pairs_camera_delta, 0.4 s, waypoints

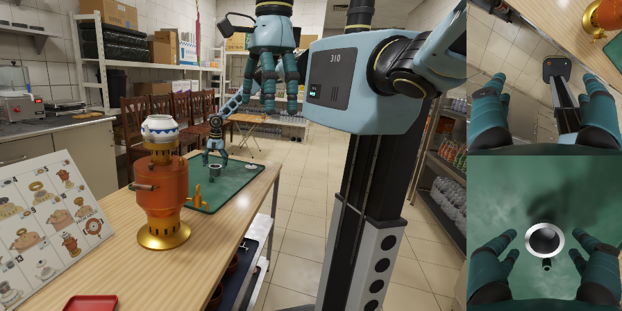R -92 41 1304, -4 95 30, 98 10 -15, 83, tips 19 -49 131, 19 50 131, -19 49 131, -19 -51 132. L 59 -96 456, -4 95 31, -24 -31 92, 112, tips 19 66 131, 19 -66 131, -19 -66 131, -19 66 131. Base. Camera 510, 5 -95 -31

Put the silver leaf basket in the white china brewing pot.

R: position x=+0 y=+10 z=+3 rotation rx=+0.2 ry=+0.5 rz=+0.5 grip=-1 thumb thumb_x=+0 thumb_y=+1 thumb_z=+0 index index_x=+0 index_y=-1 index_z=+0 middle middle_x=+0 middle_y=+0 middle_z=-1 ring ring_x=+0 ring_y=+2 ring_z=-1 | L: position x=+1 y=+0 z=+0 rotation rx=+0.0 ry=+0.0 rz=+0.0 | base forward=+0 left=+0 turn_left=+0.0
